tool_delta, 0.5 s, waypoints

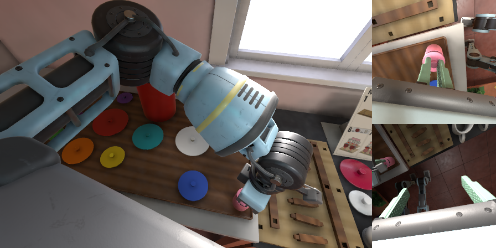R 355 226 -19, 0 100 0, 92 0 -40, 110. L 160 462 125, 0 100 0, -63 0 -78, 14. Base. Head 24 52. Camera 542, 0 79 62, 100 0 0

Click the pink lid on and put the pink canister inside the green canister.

R500500500 L500499525500500500496 B500500500 E500499
